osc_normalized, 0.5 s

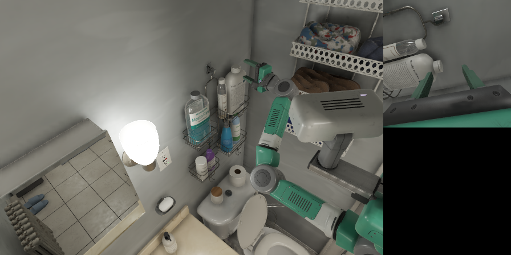R 668 -355 1672, 97 -23 -1, 1 -2 100, 70. Camera 148 471 2235, 55 -48 -68, -72 -68 -10

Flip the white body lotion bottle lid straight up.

[0.016, -0.010, 0.020, -0.018, -0.011, 0.002, -0.27]
